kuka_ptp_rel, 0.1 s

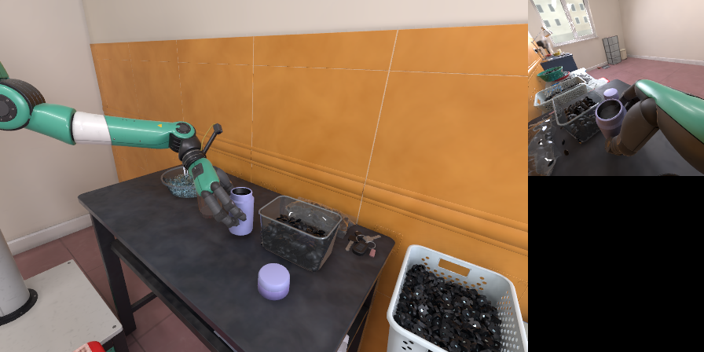R joints -59 20 61 -57 -68 141, 573 469 80, 55 40 -73, 63 -78 5, 57, tips 21 18 153, 30 95 155, 6 95 155. Camera 980 58 428, -57 72 -40, 77 63 3

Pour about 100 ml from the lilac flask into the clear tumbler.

PTP_REL {A1 0.29, A2 -3.43, A3 5.60, A4 0.45, A5 0.63, A6 -5.91}
GRIP(42.0)
